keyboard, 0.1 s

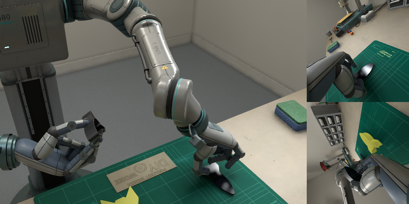R -111 378 441, 78 -50 38, 61 75 -26, 22, tips 16 28 122, 24 65 123, 6 64 123, -8 28 64, -17 31 56. L 146 525 486, 0 99 -12, -94 -4 -34, 19, tips 16 -21 105, 17 -75 105, 6 -36 87, -9 -31 78, -18 -32 70. Camera 1405, 1 57 82, 100 -1 0

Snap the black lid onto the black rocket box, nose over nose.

R> x15 L> f5 x1
